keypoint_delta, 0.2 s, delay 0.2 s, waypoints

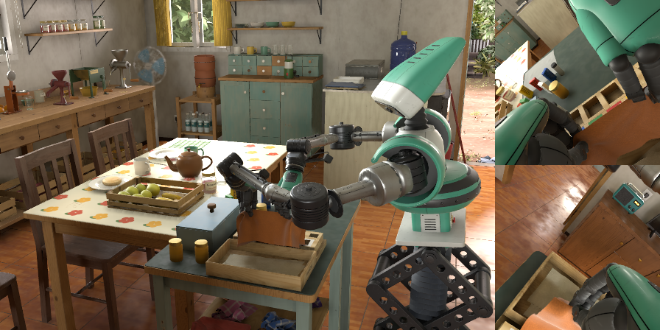R 132 631 1516, -1 100 1, -35 0 -94, 0, tips 14 54 119, 19 60 126, 4 60 123, -13 56 121, -28 58 109. L -9 640 1553, 1 100 0, -36 0 -93, 0, tips 20 -48 119, 21 -61 125, 5 -45 125, -13 -48 122, -28 -86 110. Base. Camera 1594, -1 29 96, 100 2 0

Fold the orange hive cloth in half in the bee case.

R495511499501501499502501499t505517489i500478491m501495498r500500500l500501500 L495510502501501500500501501t499481489i499518493m500508496 B500499500
